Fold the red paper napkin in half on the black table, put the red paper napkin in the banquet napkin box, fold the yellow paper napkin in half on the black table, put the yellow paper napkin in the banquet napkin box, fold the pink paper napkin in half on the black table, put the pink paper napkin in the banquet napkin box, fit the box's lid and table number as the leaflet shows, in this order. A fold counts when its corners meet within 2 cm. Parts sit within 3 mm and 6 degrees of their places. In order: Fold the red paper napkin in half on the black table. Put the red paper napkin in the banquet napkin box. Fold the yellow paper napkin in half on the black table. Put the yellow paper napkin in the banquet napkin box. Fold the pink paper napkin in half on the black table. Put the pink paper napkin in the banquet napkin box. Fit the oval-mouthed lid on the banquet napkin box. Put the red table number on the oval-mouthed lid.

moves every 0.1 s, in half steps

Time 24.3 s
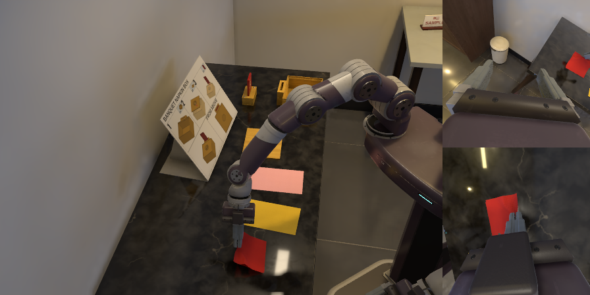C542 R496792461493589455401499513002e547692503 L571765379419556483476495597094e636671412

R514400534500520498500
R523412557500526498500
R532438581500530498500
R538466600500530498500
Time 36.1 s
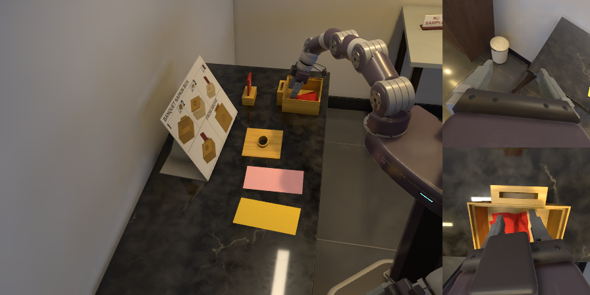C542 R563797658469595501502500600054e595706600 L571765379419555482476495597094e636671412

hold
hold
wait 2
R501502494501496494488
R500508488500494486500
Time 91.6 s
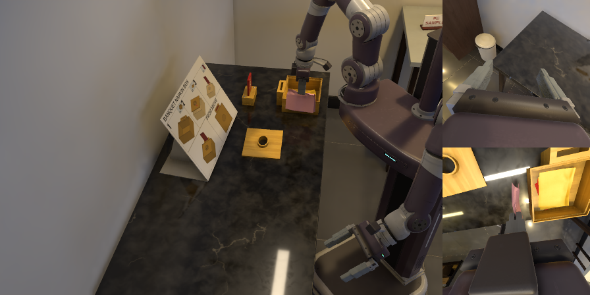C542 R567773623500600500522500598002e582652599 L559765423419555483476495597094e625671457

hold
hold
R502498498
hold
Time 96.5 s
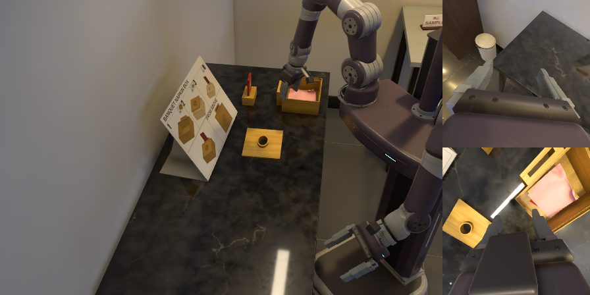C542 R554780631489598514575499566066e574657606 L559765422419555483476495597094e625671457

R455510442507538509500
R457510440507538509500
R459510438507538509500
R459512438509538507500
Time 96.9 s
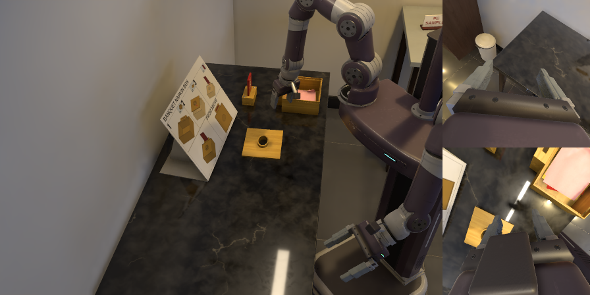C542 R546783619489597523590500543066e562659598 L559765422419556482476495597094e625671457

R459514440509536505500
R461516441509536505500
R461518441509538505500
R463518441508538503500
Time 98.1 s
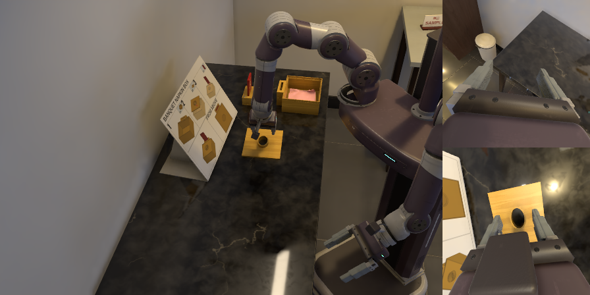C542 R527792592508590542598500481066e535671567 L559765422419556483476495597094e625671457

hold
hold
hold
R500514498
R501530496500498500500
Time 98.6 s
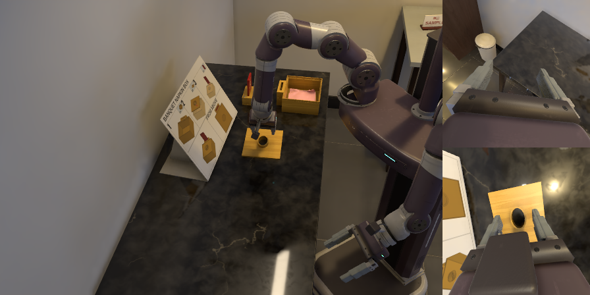C542 R526793592507591542598500482066e535672567 L559765422419556483476495597094e625671457

R501538496
R499538496500498500500
R501534496
R502528498
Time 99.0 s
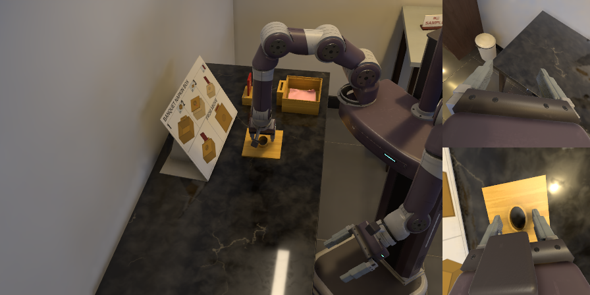C542 R526801591508590542598500483066e532680566 L559765422419556483476495597094e625671457

R502514500
hold
hold
R502498500500500502460
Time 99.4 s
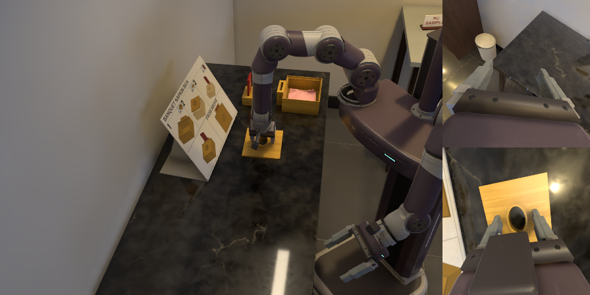C542 R526803591507590542599500483066e531682566 L559765422419556483476495597094e625671457

hold
hold
hold
R502494500
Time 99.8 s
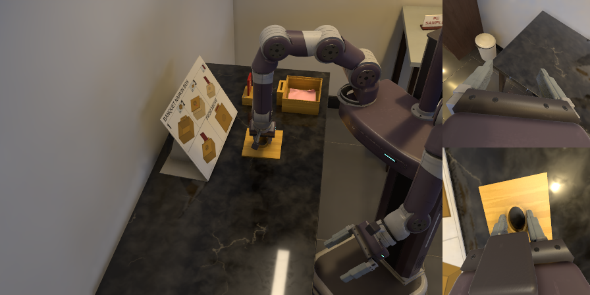C542 R526803591507591542599500483044e531682566 L559765422419556483476495597094e625671457

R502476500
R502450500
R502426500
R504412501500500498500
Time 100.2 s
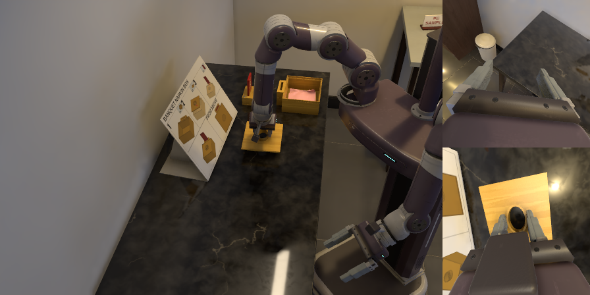C542 R526792591506591542599501483044e535673566 L559765422419556483476495597094e625671457

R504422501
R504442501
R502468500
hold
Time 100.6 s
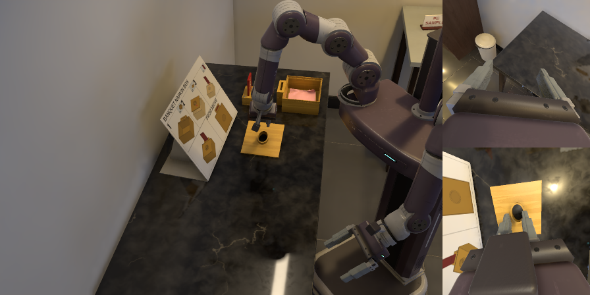C542 R526782590507591542599500483026e541662566 L559765422419556483476495597094e625671457

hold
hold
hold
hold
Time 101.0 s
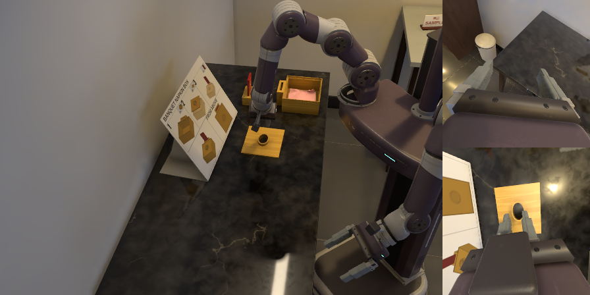C542 R526782591507591542599500483026e540662566 L559765422419556483476495597094e625671457

R503520508500506500540
R504540515500510500500
R506548517500510500500
R502542512500506502500
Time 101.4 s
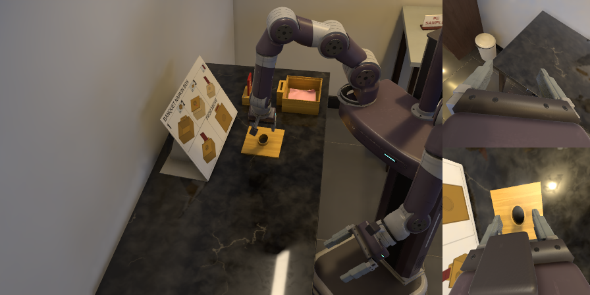C542 R527790593510590541597500477066e537669568 L559765422419556483476495597094e625671457

R503526506
hold
hold
hold
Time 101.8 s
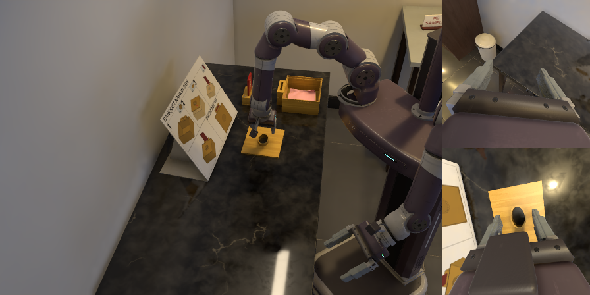C542 R527792594510591541597500477066e535672569 L559765422419556483476495597094e625671457

hold
R502514500
R502530498
R502538498
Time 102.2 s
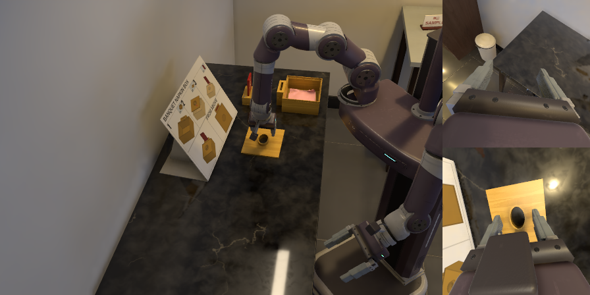C542 R527796593510591541597500476066e534674568 L559765422419556483476495597094e625671457

R502536498
R502532500
R502526500
R502514500
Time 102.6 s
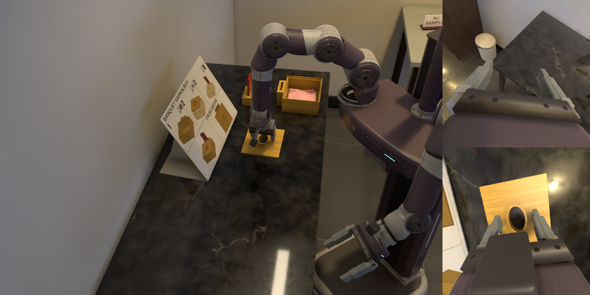C542 R527803593510590541597500477066e531681568 L559765422419556483476495597094e625671457

hold
hold
R502498500500500500460
hold
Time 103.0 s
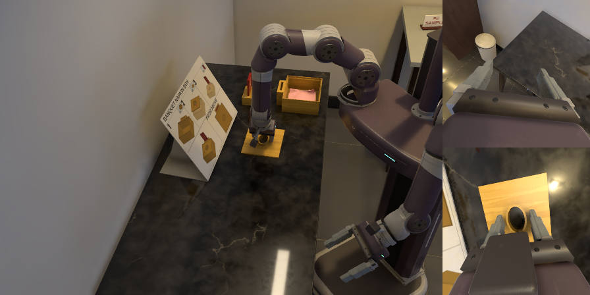C542 R527803593510590541597500477043e531682568 L559765422419556483476495597094e625671457

hold
hold
R500494500
R500476500
R502450500
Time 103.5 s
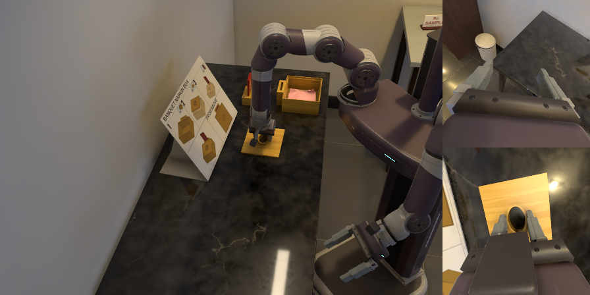C542 R527801593510591541597500476044e531680568 L559765422419556483476495597094e625671457

R504426501
R506412501
R506422501
R504442501
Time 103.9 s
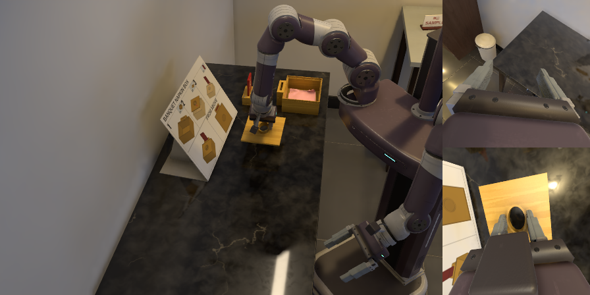C542 R527786593509591541597501477044e538666568 L559765422419555483476495597094e625671457

R502470500
R500488500
hold
hold
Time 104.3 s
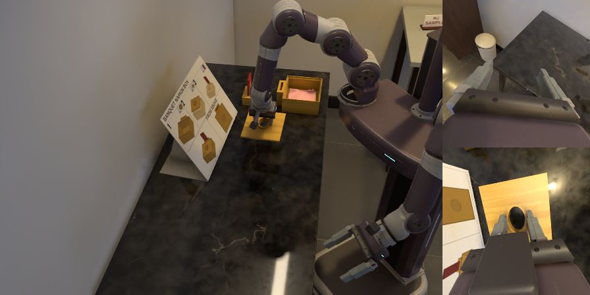C542 R527782593510590541597500477044e540663568 L559765422419556483476495597094e625671457

hold
R504498501
hold
R507490507
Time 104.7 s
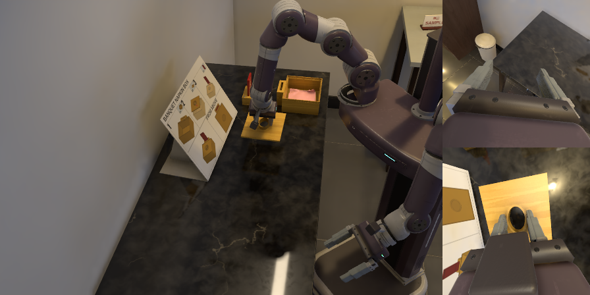C542 R527782593510590541597500477044e540663568 L559765422419556483476495597094e625671457

R516476520
R531472542
R548482567
R558494584
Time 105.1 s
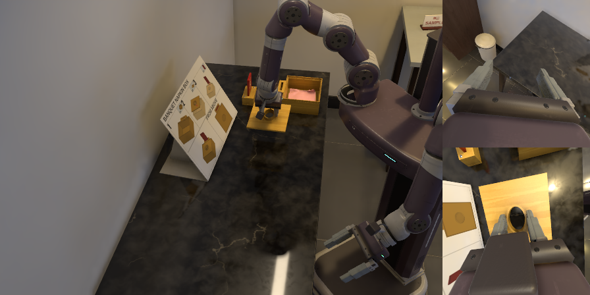C542 R534778603509591541597500477044e545658575 L559765422419555483476495597094e625671457

R561498588
R563498589
R565496589502498500500
R565496591
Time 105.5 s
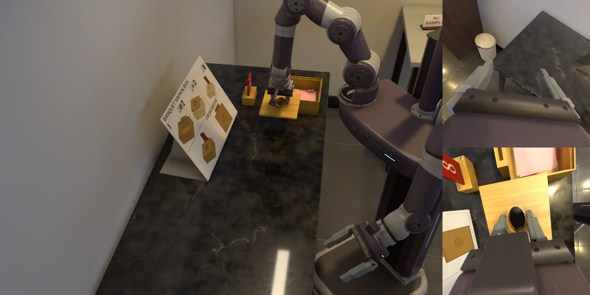C542 R548778621509591540597500478044e552657590 L559765422419556483476495597094e625671457

R565496591
R565496589
R565496589
R565496589504500499500
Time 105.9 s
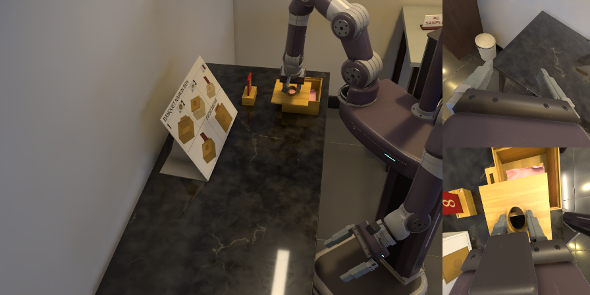C542 R561778639509591540597501478044e563657604 L559765422419555483476495597094e625671457

R565498589
R558502580
R548510567
R536518551
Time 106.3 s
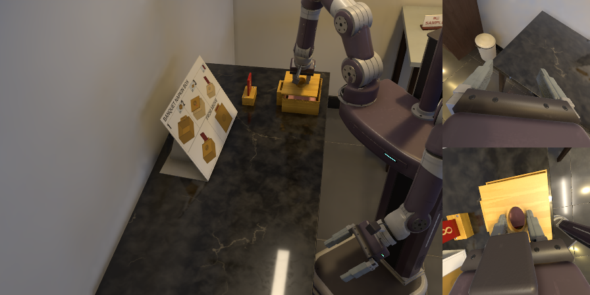C542 R572780655509591541597501478044e574659615 L559765423419555483476495597094e625671457

R529522540
R519516527
R509506511
hold
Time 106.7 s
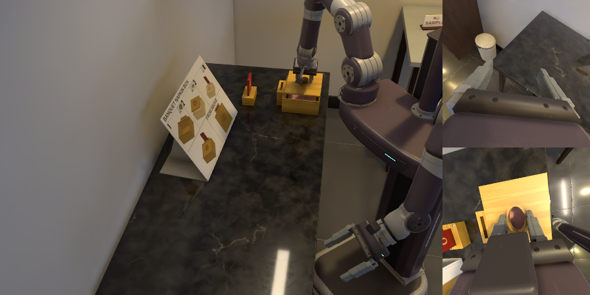C542 R575783659509591541597500478044e577663620 L559765423419555483476495597094e625671457

hold
hold
hold
R502498500
hold
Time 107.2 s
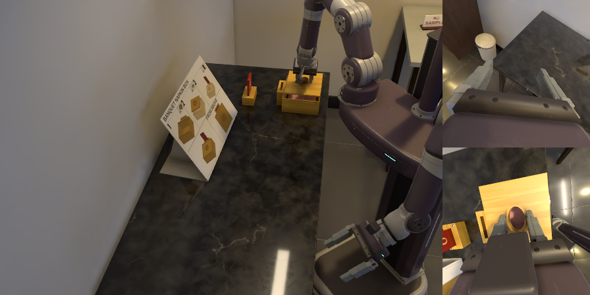C542 R575783659509591542597501478044e577663620 L559765423419555483476495597094e625671457

hold
R500498498500498500500
hold
R500498498500500500500
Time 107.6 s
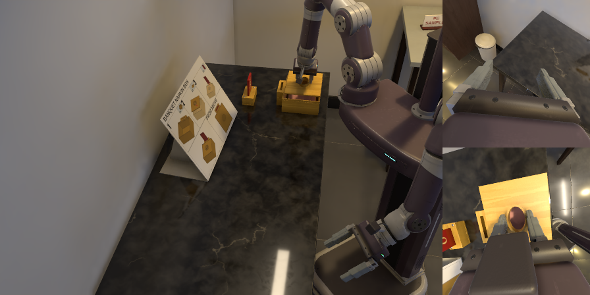C542 R575783659509591542598500478044e577663620 L559765423419555483476495597094e625671457

hold
hold
R500498498
R499500494502500502500
R497500492503500504500
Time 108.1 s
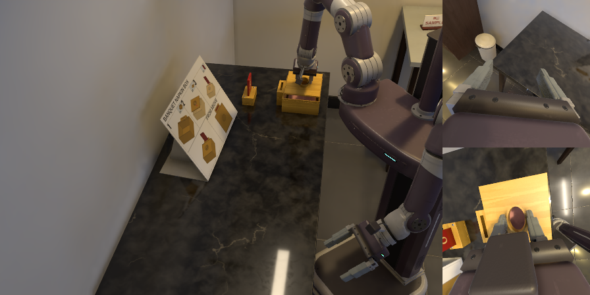C542 R575783659508590542598501478044e576663620 L559765423419555483476495597094e625671457

R495500489503500504500
R495502489503500504500
R495504491
R499508496
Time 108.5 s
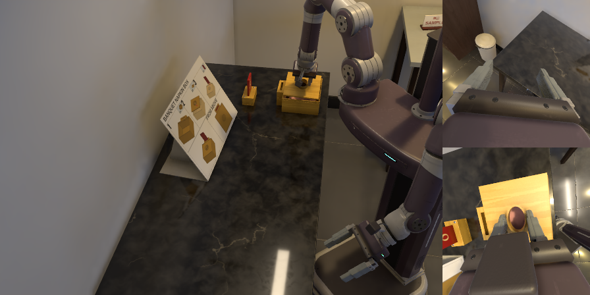C542 R574784657506590544597504478044e576664619 L559765422419555483476495597094e625671457

R502508496
R505504493
R505500491
R503502494498500500500
